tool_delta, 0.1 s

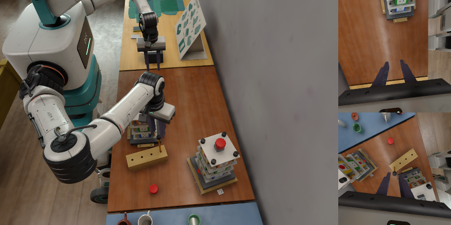R -50 720 460, 2 100 -1, -89 2 45, 30. L -88 752 867, 0 100 0, -100 0 -8, 41. Base. Camera 931, -1 79 61, 100 1 0

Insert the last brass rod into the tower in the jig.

R500499506501501499500 L500500500 B500500500
